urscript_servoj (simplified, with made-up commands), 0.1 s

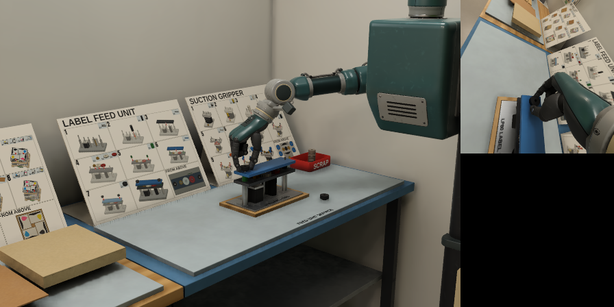R joints 68 39 -83 96 78 -48 -10, 546 -7 134, 1 0 -100, 44 90 1, 8, tips 13 30 124, 15 64 126, 7 44 65, -9 41 58, -21 40 52. Torso joints 769. Base. Camera -529 1175 597, 67 -70 -26, -72 -69 0
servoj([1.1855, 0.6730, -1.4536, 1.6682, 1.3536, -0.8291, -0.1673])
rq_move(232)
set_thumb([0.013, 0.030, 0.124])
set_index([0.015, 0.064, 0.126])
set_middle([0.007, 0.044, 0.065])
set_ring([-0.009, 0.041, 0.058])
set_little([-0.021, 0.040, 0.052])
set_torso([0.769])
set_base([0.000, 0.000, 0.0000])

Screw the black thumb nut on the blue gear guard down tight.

servoj([1.1445, 0.6810, -1.4373, 1.7919, 0.9513, -0.9019, 0.4397])
rq_move(255)
set_thumb([0.019, 0.046, 0.119])
set_index([0.017, 0.048, 0.121])
set_middle([0.007, 0.045, 0.063])
set_ring([-0.010, 0.042, 0.057])
